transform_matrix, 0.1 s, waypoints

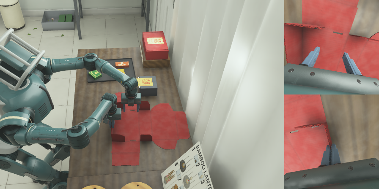R 472 -44 64, 1 -1 -100, -100 3 -1, 3. L 584 68 65, 0 0 -100, 100 -4 0, 67. Base. Camera 536 -1081 1341, 7 71 -71, 100 -6 3
right matrix: -0.028 -1.000 0.009 0.472 -1.000 0.028 -0.006 -0.044 0.006 -0.009 -1.000 0.064; gripper: 0.003
left matrix: 0.041 0.999 0.002 0.584 0.999 -0.041 0.003 0.068 0.003 0.002 -1.000 0.065; gripper: 0.067
base: 0.000 0.000 0.000

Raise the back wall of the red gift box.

right matrix: -0.032 -0.999 0.000 0.442 -0.999 0.032 -0.008 -0.045 0.008 0.000 -1.000 0.062; gripper: 0.000
left matrix: 0.222 0.975 0.003 0.609 0.975 -0.222 0.004 0.106 0.004 0.002 -1.000 0.100
